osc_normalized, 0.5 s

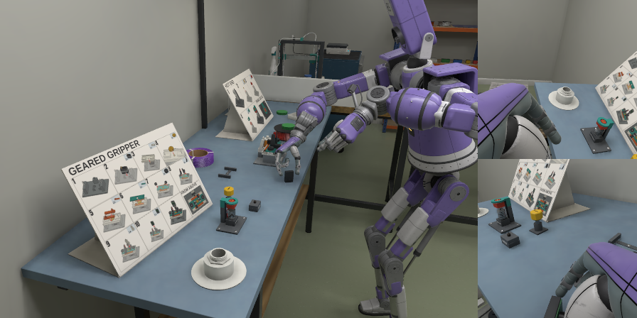R 555 157 39, -10 58 -81, 99 16 0, 30, tips 15 16 124, 15 78 125, 6 43 74, -10 40 66. L 499 372 226, 66 -24 -71, -35 -94 0, 16, tips 14 -25 124, 15 -69 125, 6 -44 74, -10 -40 66. Base. Camera 796 1479 657, -4 -92 -39, -100 4 0

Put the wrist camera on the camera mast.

[0.000, 0.000, 0.000, 0.000, 0.000, 0.000, 0.65, 0.000, 0.046, 0.000, 0.001, -0.044, 0.000, 0.000, 0.000, 0.000, 0.000, 0.000, 0.000, 0.000, 0.000, 0.000, 0.000, 0.000, 0.000, 0.67, 0.000, 0.000, 0.000, 0.000, 0.000, 0.000, 0.000, 0.000, 0.000, 0.000, 0.000, 0.000, 0.000, 0.000, 0.000]
